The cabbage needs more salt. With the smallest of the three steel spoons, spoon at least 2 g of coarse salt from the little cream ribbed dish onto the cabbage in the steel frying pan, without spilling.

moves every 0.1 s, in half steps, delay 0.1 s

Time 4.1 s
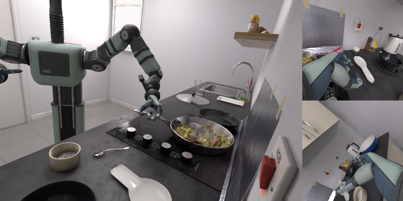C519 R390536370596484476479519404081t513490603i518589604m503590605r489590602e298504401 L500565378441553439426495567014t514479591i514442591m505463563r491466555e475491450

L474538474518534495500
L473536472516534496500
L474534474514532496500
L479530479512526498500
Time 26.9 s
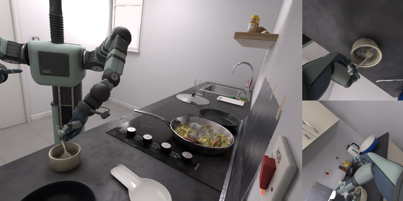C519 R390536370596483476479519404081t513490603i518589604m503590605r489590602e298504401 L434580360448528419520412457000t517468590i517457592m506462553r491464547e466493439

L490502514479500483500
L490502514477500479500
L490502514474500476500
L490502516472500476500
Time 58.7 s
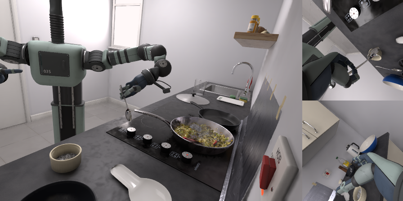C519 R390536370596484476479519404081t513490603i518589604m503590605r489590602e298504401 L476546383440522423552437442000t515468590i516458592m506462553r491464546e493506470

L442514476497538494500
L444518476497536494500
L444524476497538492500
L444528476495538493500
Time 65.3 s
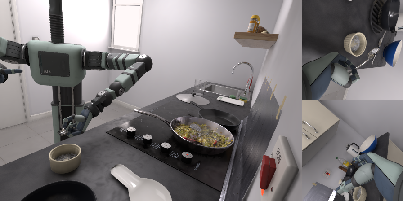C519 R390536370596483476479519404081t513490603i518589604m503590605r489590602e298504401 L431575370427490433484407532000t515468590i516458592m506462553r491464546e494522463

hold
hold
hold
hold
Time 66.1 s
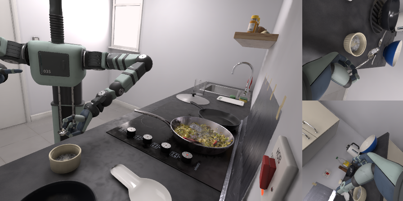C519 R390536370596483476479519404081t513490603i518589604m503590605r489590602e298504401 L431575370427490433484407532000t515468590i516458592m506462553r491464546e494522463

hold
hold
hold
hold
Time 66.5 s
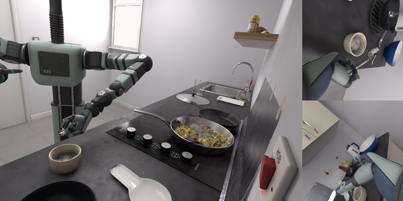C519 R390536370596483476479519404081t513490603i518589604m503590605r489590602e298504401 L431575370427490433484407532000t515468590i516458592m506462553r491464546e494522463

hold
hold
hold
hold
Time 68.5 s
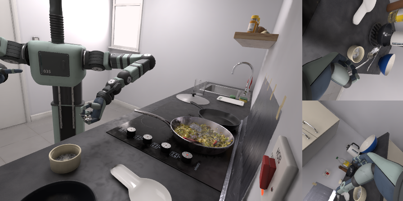C519 R390536370596483476480519404081t513490603i518589604m503590605r489590602e298504401 L449562378443491418480405525000t515468590i516458592m506462553r491464546e499523486

L572472534503476504500t501491496i502509494
L574482533503476504500
L576488535503476504500
L576492535503474504500
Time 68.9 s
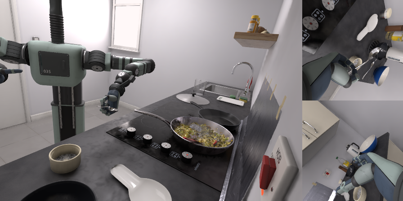C519 R390536370596483476479519404081t513490603i518589604m503590605r489590602e298504401 L466557385458492409479404518000t515468590i516458592m506462553r491464546e499531499

L578492535502474502500
L578492533500476502500
L580492532500476502500e489524532
L579492531503474504500e492514526
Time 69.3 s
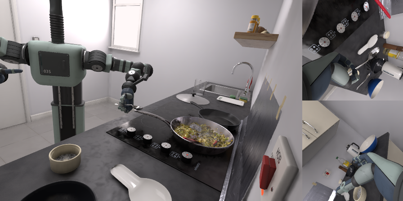C519 R390536370596484476479519404081t513490603i518589604m503590605r489590602e298504401 L484556391476492403478403513000t515468590i516458592m506462553r491464546e496539508

L579492531503474504500e493512519
L581492530503474504500
L579492531503476504500
L575494529501476506500
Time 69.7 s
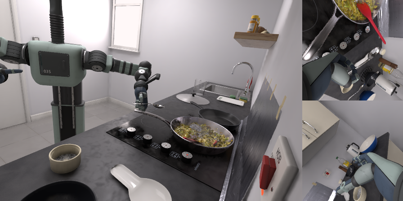C519 R390536370596484476479519404081t513490603i518589604m503590605r489590602e298504401 L502555397495494400479402507000t515468590i516458592m506462553r491464546e494542512

L568496524500474510500t501491495
L559498517500474516500
L550500513499476522500t501489494i502510492r500500501
L544502510498476527500t501487493i503512491
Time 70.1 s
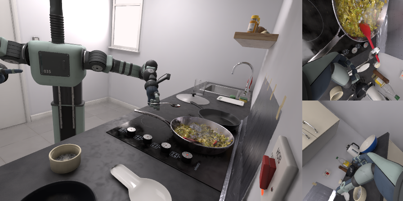C519 R390536370596484476479519404081t513490603i518589604m503590605r489590602e298504401 L518555402513495401488401504000t515468590i516458592m506462553r491464546e494542512

L542504510498476529500t501488493
L544502510498476529500t501490494i502510493r500499500
L544502508498476529500t501489494
L544502508498478529500t502487493i503512491
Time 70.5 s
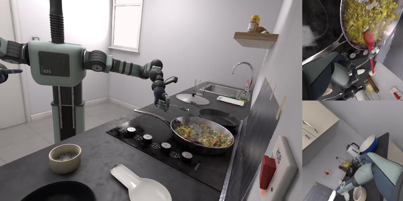C519 R390536370596484476479519404081t513490603i518589604m503590605r489590602e298504401 L528556404531498405509400505000t515468590i516458591m506462553r491464547e495540510

L544500508496478529500t502486491i503514489
L540498508494480529500t502486492i503513490
L536496509493484531500t502486491
L532496509489486532500t502487492
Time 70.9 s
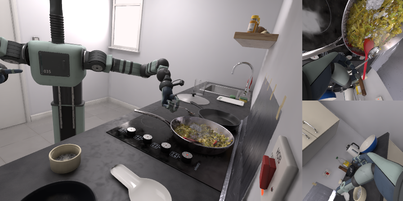C519 R390536370596484476479519404081t513490603i518589604m503590605r489590602e298504401 L538557405545504411529405510000t515468590i516458591m506462553r491463547e497537507

L531496507489486532500t502489494i503511492
L531496507489486532500t501490495i502509494m500500499
L532496509489488534500
L528494510489488534500t501491495
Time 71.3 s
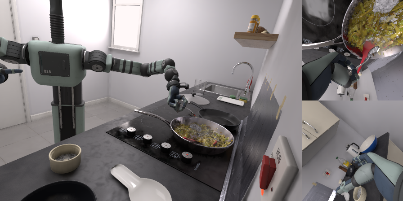C519 R390536370596484476479519404081t513490603i518589604m503590605r489590602e298504401 L546557406552509415550416522000t515468590i516458591m506462552r491463547e497535505

L526490508489490534500t501489494i502510493
L523486507489492534500t501490495
L521484505489494534500t501491495i502509494m500500501
L517484506491494536500
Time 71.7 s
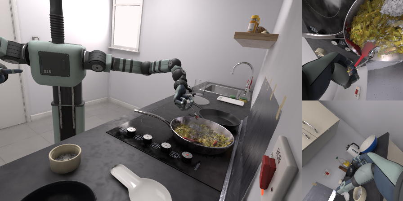C519 R390536370596484476479519404081t513490603i518589604m503590605r489590602e298504401 L552555408554517418568434531000t515468590i516458591m506462552r491463547e498531501

L517486506491494536500
L515486506490494530500
L513488506493496523500
L509488505496496515500
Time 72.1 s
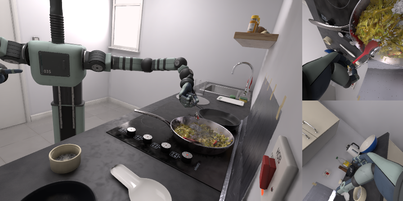C519 R390536370596484476479519404081t513490603i518589604m503590605r489590602e298504401 L556553408552524418581454538000t515468590i516458591m506462553r491463547e499526495

L503490504497498509500
hold
L496496503
hold
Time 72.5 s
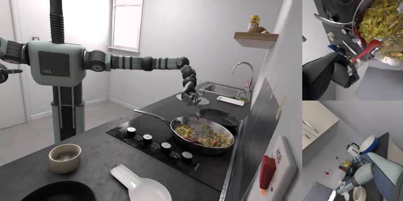C519 R390536370596483476479519404081t513490603i518589604m503590605r489590602e298504401 L557552409551526418583460539000t515468590i516458591m506462553r491463547e499525494

hold
hold
hold
L494494501500502498500
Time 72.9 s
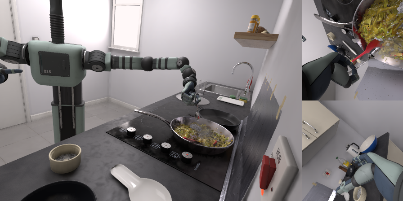C519 R390536370596484476479519404081t513490603i518589604m503590605r489590602e298504401 L557552409551526418583460539000t515468590i516458591m506462553r491463547e499525494

L488492500501502494500
L475486498502506488500
L465480495503512479500
L456474492504514473500
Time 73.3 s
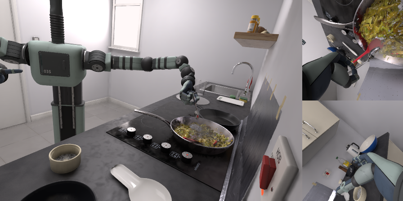C519 R390536370596484476479519404081t513490603i518589604m503590605r489590602e298504401 L553549408550523416580452535000t515468590i516458591m506462553r491463547e499526496

L450472489505516469500
L448472490507518467500
L448472490507518467500
L448474492505518467500
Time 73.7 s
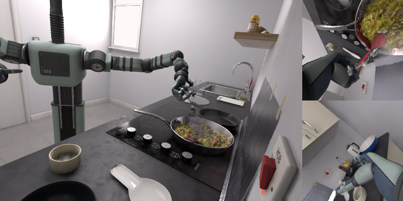C519 R390536370596483476479519404081t513490603i518589604m503590605r489590602e298504401 L543544405544515411570432523000t515468590i516458591m506462553r491463547e499528500

L450476491505518467500t502490495r500501500
L452482493505518467500t502488493i502511492
L453486495505520467500t502491495i502508494
L455496497505522469500
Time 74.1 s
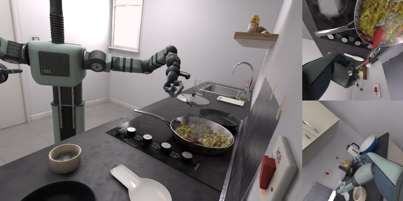C519 R390536370596483476479519404081t513490603i518589604m503590605r489590602e298504401 L533540403535509407553416512000t515468590i516458591m506462553r491464547e498530501

L457504496505522469500
L459508498505522469500
L459510498503522469500
L459512498503524469500
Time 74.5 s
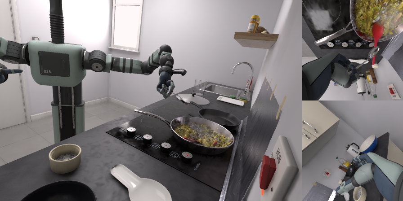C519 R390536370596484476479519404081t513490603i518589604m503590605r489590602e298504401 L524542402521506402534406502000t515468590i516458591m506462553r491464547e498532503

L462514500503524469500
L464512501505522469500
L466512501505522469500
L468512501503524469500
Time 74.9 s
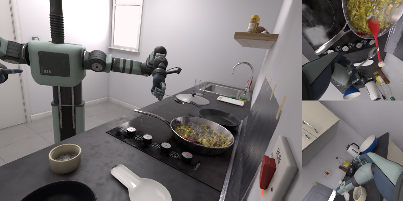C519 R390536370596484476479519404081t513490603i518589604m503590605r489590602e298504401 L516545402505506400511401495000t515468590i516458591m506462553r491464547e498534504

L470514501503524469500
L470514501504524471500
L472514500504524471500
L474514500504524471500
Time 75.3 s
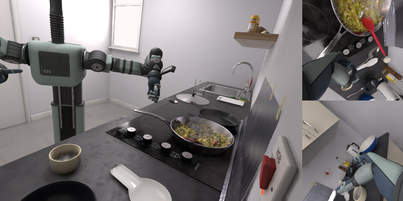C519 R390536370596484476479519404081t513490603i518589604m503590605r489590602e298504401 L509548401489509401487401492000t515468590i516458591m506462553r491464547e497536505

L476514502504526471500
L478514501502526473500
L478516501502528473500
L480516501504528473500
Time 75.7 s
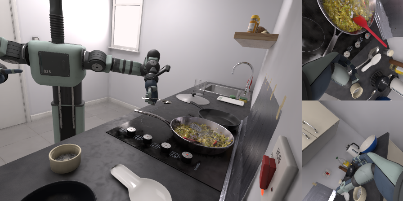C519 R390536370596484476479519404081t513490603i518589604m503590605r489590602e298504401 L504552401473515405466406495000t515468590i516458591m506462553r491464547e497537506

L480514499504528473500
L482512499502526473500
L484512498502526473500
L483510496502528473500
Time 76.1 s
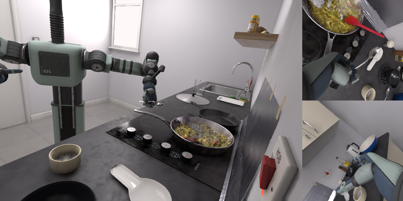C519 R390536370596484476479519404081t513490603i518589604m503590605r489590602e298504401 L501556401458524412448415502000t515468590i516458591m506462553r491464547e497536505

L485510494504528473500
L485510494502528473500
L487508494502528475500
L487508492502530475500
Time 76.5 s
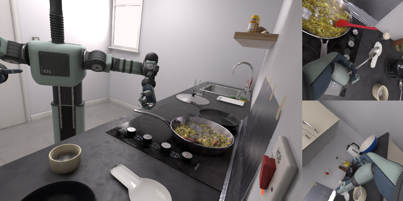C519 R390536370596484476479519404081t513490603i518589604m503590605r489590602e298504401 L498559400446535423434426513000t515468590i516458591m506462553r491464547e498534504

L486506490502530475500
L486506490501530478500
L486504488501532478500
L488504486502530475500
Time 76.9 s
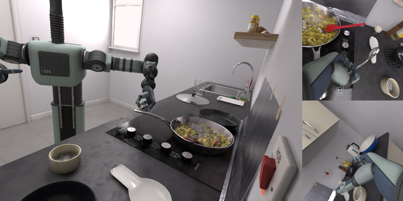C519 R390536370596484476479519404081t513490603i518589604m503590605r489590602e298504401 L495561397437546437427438528000t515468590i516458591m506462553r491464547e498530500

L487504484502530475500
L487504484501530478500
L487506482501530478500
L485516480501532478500
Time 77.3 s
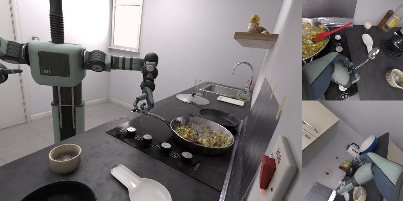C519 R390536370596484476479519404081t513490603i518589604m503590605r489590602e298504401 L492563394434558452425451545000t515468590i516458591m506462553r491464547e499526495

L485526478501532478500
L482534476501532480500
L482540472499532480500
L479544471499532480500
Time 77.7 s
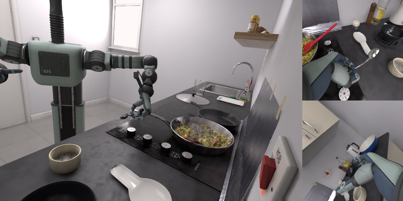C519 R390536370596484476479519404081t513490603i518589604m503590605r489590602e298504401 L489571389434568468431462562000t515468590i516458591m506462553r491464547e499521488

L479544471499532480500
L477542469499532480500
L477542467501534480500
L475540465501534480500
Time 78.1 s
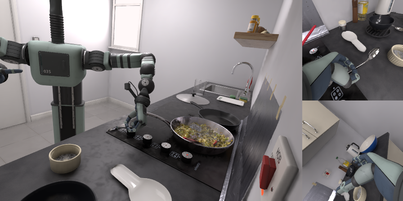C519 R390536370596484476479519404081t513490603i518589604m503590605r489590602e298504401 L485581382439578484444471578000t515468590i516458591m506462553r491464547e498518477

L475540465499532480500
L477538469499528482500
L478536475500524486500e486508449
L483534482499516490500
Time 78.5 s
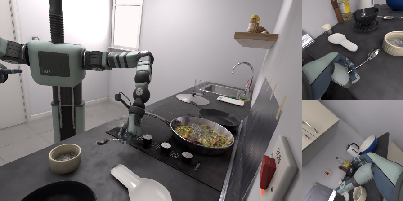C519 R390536370596484476479519404081t513490603i518589604m503590605r489590602e298504401 L480590376447585497459478588000t515468590i516458591m506462553r491464547e494517465

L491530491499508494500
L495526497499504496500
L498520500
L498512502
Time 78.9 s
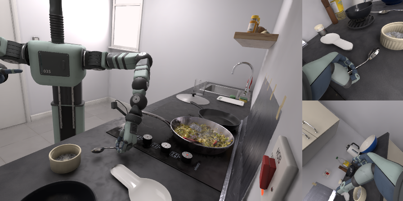C519 R390536370596484476479519404081t513490603i518589604m503590605r489590602e298504401 L479596374450587499462479590000t515468590i516458591m506462553r491464547e494519462

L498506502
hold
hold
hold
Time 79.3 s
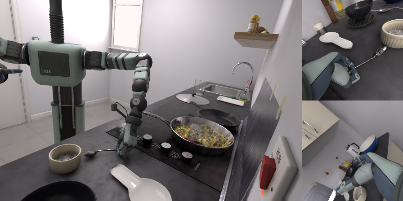C519 R390536370596484476479519404081t513490603i518589604m503590605r489590602e298504401 L480597374450586499462479590000t515468590i516458591m506462553r491464547e494520461

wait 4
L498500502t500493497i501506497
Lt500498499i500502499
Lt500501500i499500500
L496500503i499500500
